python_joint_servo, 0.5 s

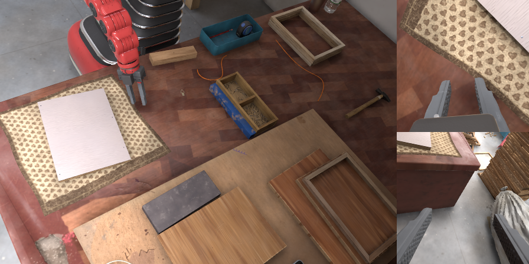R joints 28 -7 -7 33 45 -34 86, 455 -46 199, 49 68 -55, 87 -40 28, 80. L joints 82 -1 -26 26 -57 -25 -52, 244 542 86, -9 33 -94, 63 -72 -30, 31. Torso joints 490. Camera 624 1158 1042, -43 -36 -83, -81 55 19
right.servo_j([0.481, -0.125, -0.118, 0.580, 0.791, -0.596, 1.508])
right.gripper.move(0.080)
left.servo_j([1.435, -0.017, -0.458, 0.447, -0.993, -0.438, -0.901])
left.gripper.move(0.031)
torso.move(0.490)

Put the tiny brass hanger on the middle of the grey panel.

right.servo_j([0.480, -0.125, -0.118, 0.580, 0.790, -0.595, 1.509])
left.servo_j([1.813, -0.002, -0.376, 0.456, -0.768, -0.540, -0.945])
left.gripper.move(0.028)
